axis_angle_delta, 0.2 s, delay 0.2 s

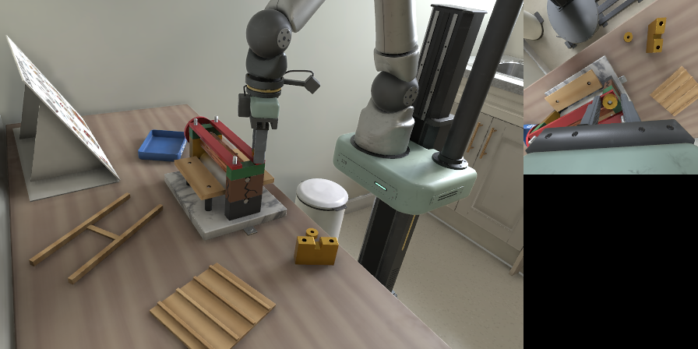R 490 73 167, 0 0 -100, 43 90 0, 36. Base. Camera 851 637 506, -48 -72 -50, -86 51 8

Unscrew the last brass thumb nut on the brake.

position: 0.0 0.0 0.0; rotation: 0.00 0.00 -1.00 51.2
base: 0.0 0.0 0.0
